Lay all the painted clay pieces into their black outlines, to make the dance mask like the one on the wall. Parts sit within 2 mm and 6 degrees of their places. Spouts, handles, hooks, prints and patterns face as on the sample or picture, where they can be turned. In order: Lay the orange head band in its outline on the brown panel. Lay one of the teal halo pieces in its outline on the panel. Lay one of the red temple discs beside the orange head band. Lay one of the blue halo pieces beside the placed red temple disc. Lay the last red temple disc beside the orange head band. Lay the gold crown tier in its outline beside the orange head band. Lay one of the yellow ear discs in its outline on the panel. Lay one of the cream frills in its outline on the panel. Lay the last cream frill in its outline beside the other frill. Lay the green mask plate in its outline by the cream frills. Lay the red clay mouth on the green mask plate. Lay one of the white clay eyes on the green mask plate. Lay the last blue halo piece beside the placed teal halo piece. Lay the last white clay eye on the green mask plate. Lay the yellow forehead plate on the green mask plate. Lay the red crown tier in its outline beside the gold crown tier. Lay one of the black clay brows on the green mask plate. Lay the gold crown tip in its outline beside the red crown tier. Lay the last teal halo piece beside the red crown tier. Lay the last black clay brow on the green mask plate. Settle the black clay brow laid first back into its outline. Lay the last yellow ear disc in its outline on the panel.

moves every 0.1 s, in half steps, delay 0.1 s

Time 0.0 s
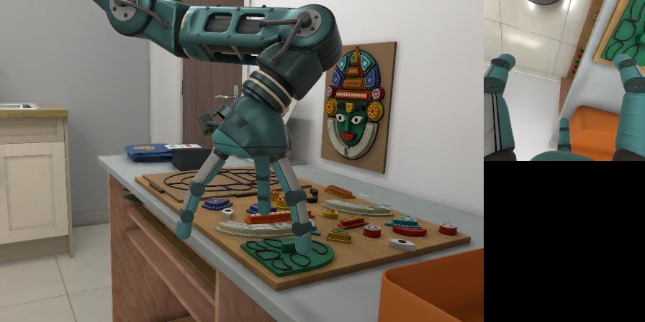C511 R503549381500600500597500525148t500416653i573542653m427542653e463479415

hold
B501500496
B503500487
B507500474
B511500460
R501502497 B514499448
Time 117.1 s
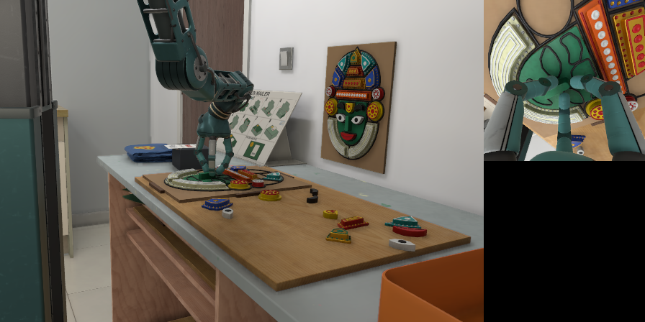C511 R482564545498600499586501448024t500480652i517510652m483510652e469499477

R541476463499528498500t500491500i508504500m492505500
R565490439499544498500t500493500
R581498426500554500500
R587500419500560500500
R589500418499564498500
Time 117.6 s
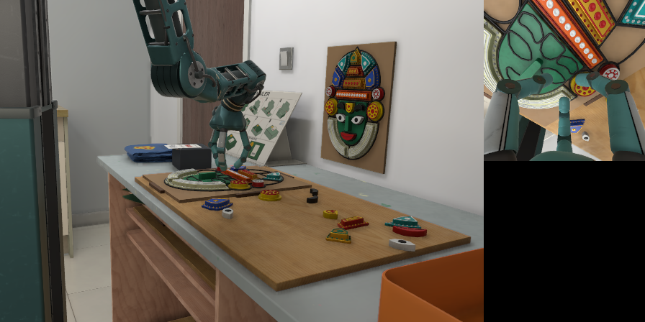C511 R497560532498600500564501423041t500471652i525514652m475515652e469503464

R589500418498564496500
R589502418498564496500
R590500417499566498500
R592500416499566498500
R590500415499566498500
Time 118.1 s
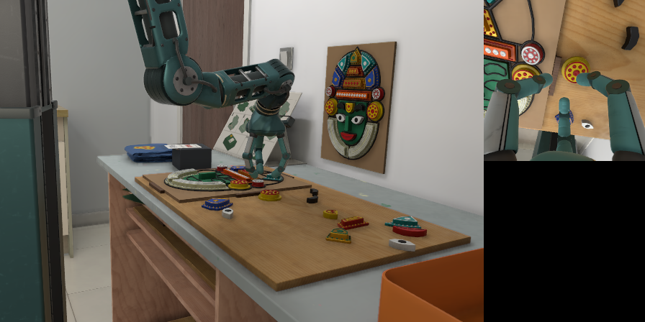C511 R520559510499600500509500400042t500471652i525515652m474515652e468505454

R590502415499566498500
R590500417499564498500
R593500418497562499500
R592500416497562499500
R594500416499560498500
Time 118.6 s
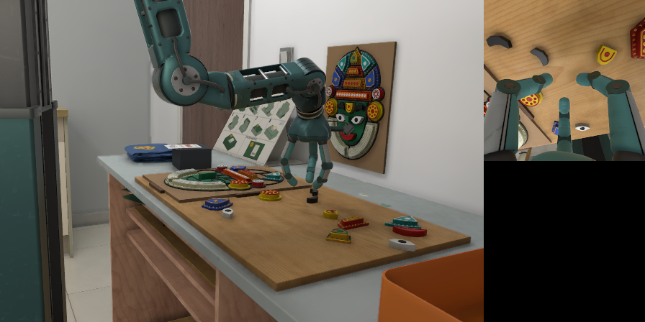C511 R544560487499600500452500412042t500471652i525515652m474515652e475504451

R592500416499558498500
R592500416497556499500
R592500416497556499500
R590500417499554498500
R587504423499548498500
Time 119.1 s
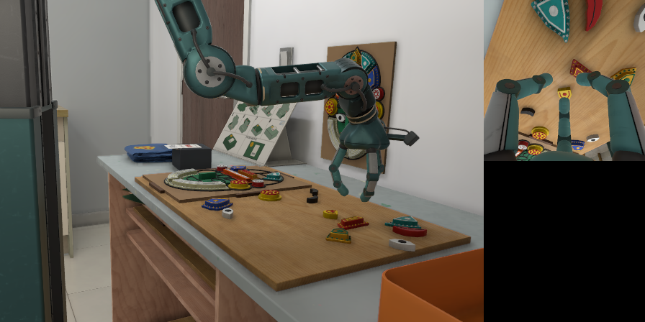C511 R568560465499600501414500449042t500471652i525515652m474515652e490499447

R577516432497542499500
R558526449497532499500
R536530467499520498500
R517528484499510498500
R507520495
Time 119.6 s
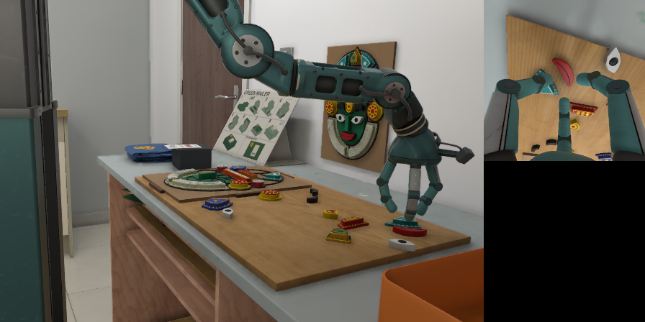C511 R584565451499600501403500476042t500471652i525515652m474515652e503491445

R502512499
hold
hold
R501500502
hold
hold
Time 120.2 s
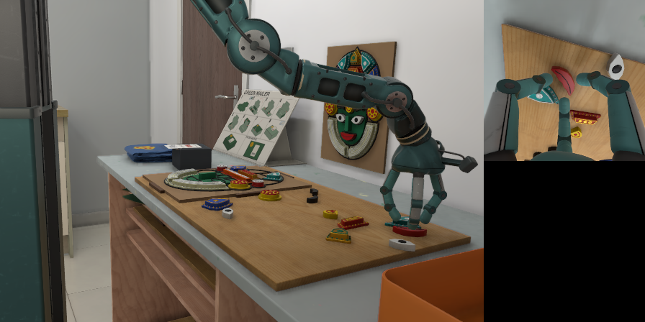C511 R584568451500600500403500477042t500471652i525515652m474515652e504490445

hold
hold
R501500502
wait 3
R500508500
R499516498
R499518498
